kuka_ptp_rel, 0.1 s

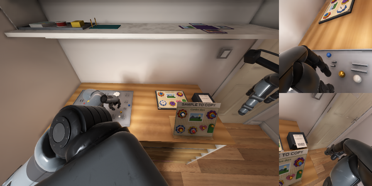R joints 95 50 -57 102 -108 96 -111, 505 13 390, 0 0 -100, 100 0 0, 96, tips 17 -13 122, 29 106 123, 6 107 125, -18 107 121. L joints -53 13 41 137 58 -64 -22, 203 511 59, 0 1 -100, -99 -14 0, 6, tips 17 -30 124, 25 -63 125, 6 -44 75, -13 -40 67. Torso joints 686. Base. Head 54 44. Camera 98 66 625, 42 58 -70, 81 -59 0

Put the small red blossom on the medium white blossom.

L: PTP_REL {A1 -2.39, A2 -0.70, A3 2.48, A4 -1.00, A5 4.73, A6 0.05, A7 -4.70}
